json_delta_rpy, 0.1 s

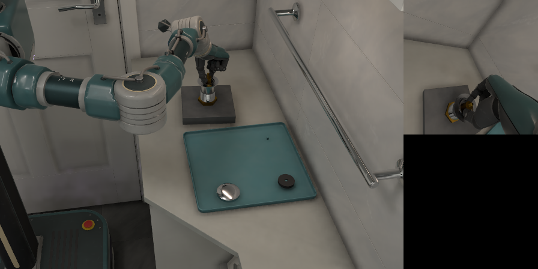R 570 69 118, -1 0 -100, 73 68 -1, 5, tips 14 33 124, 16 62 125, 7 44 64, -10 41 57, -21 40 52. Base. Camera 378 -1001 879, 12 73 -67, 99 -15 1

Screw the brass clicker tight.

{"arm": {"position": {"x": 0.2, "y": 0.5, "z": 0.0}, "rotation": {"roll": 0.0, "pitch": -0.2, "yaw": -9.9}, "grip": 0.00}}
